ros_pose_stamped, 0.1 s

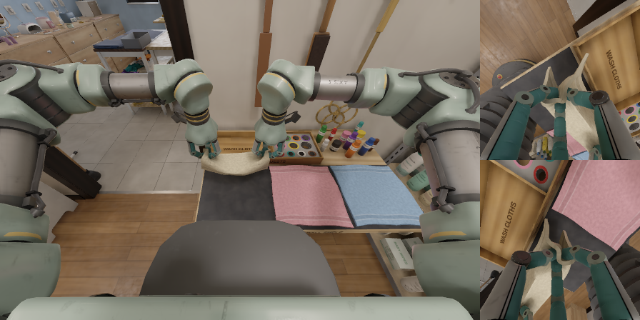R 469 -84 153, 9 0 -100, -100 -1 -9, 1, tips 0 -9 143, 7 4 142, -7 -2 141. L 468 106 155, 10 0 -100, 100 0 10, 2, tips 0 10 144, 8 -4 143, -7 -4 143. Base. Head 0 49. Camera 104 0 540, 66 0 -75, 0 -100 0
right_pose: {position: {x: 0.4691, y: -0.0844, z: 0.1532}, orientation: {x: -0.709, y: 0.704, z: -0.032, w: 0.033}}
right_gripper: {position: 0.0010}
right_thumb: {thumb_x: 0.0000, thumb_y: -0.0094, thumb_z: 0.1431}
right_index: {index_x: 0.0074, index_y: 0.0039, index_z: 0.1415}
right_middle: {middle_x: -0.0075, middle_y: -0.0022, middle_z: 0.1411}
left_pose: {position: {x: 0.4677, y: 0.1060, z: 0.1545}, orientation: {x: 0.705, y: 0.708, z: 0.034, w: 0.033}}
left_gripper: {position: 0.0022}
left_thumb: {thumb_x: 0.0000, thumb_y: 0.0104, thumb_z: 0.1436}
left_index: {index_x: 0.0079, index_y: -0.0040, index_z: 0.1430}
left_middle: {middle_x: -0.0071, middle_y: -0.0039, middle_z: 0.1427}
base: {forward: 0.0000, left: 0.0000, turn_left: 0.000}
head: {pan: 0.000, tilt: 0.849}

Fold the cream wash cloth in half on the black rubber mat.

right_pose: {position: {x: 0.4948, y: -0.0854, z: 0.1539}, orientation: {x: -0.708, y: 0.703, z: -0.047, w: 0.042}}
right_gripper: {position: 0.0194}
right_thumb: {thumb_x: 0.0000, thumb_y: 0.0097, thumb_z: 0.1300}
right_index: {index_x: -0.0185, index_y: -0.0109, index_z: 0.1209}
right_middle: {middle_x: 0.0185, middle_y: -0.0110, middle_z: 0.1210}
left_pose: {position: {x: 0.4934, y: 0.1071, z: 0.1552}, orientation: {x: 0.704, y: 0.707, z: 0.046, w: 0.045}}
left_gripper: {position: 0.0213}
left_thumb: {thumb_x: 0.0000, thumb_y: -0.0115, thumb_z: 0.1294}
left_index: {index_x: -0.0199, index_y: 0.0114, index_z: 0.1191}
left_middle: {middle_x: 0.0183, middle_y: 0.0103, middle_z: 0.1204}
base: {forward: -0.0001, left: 0.0000, turn_left: 0.000}
